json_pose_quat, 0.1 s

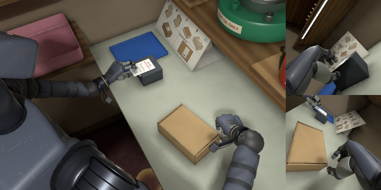R 540 -277 141, 13 16 -98, 63 75 21, 14, tips 15 26 124, 15 67 125, 7 43 74, -10 40 66, -22 39 60. L 654 246 81, 84 -22 -49, -44 23 -87, 26, tips 15 -26 125, 24 -67 125, 6 -67 126, -10 -40 66, -21 -39 60. Base. Camera -7 -452 1064, 45 44 -78, 61 -79 -10
{"right": {"position": [0.540, -0.277, 0.141], "rotation": [0.036, 0.339, 0.935, 0.097], "gripper": 0.014, "thumb": [0.015, 0.026, 0.124], "index": [0.015, 0.067, 0.125], "middle": [0.007, 0.043, 0.074], "ring": [-0.010, 0.040, 0.066], "little": [-0.022, 0.039, 0.060]}, "left": {"position": [0.654, 0.246, 0.081], "rotation": [0.331, -0.490, 0.710, -0.381], "gripper": 0.026, "thumb": [0.015, -0.026, 0.125], "index": [0.024, -0.067, 0.125], "middle": [0.006, -0.067, 0.126], "ring": [-0.010, -0.040, 0.066], "little": [-0.021, -0.039, 0.060]}, "base": [0.000, 0.000, 0.000]}

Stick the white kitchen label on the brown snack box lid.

{"right": {"gripper": 0.015, "thumb": [0.015, 0.025, 0.124], "index": [0.015, 0.068, 0.125], "middle": [0.006, 0.044, 0.073], "little": [-0.021, 0.039, 0.060]}, "left": {"position": [0.653, 0.246, 0.081], "gripper": 0.023, "thumb": [0.015, -0.029, 0.125], "index": [0.024, -0.066, 0.125], "middle": [0.006, -0.065, 0.126], "ring": [-0.010, -0.040, 0.065]}}
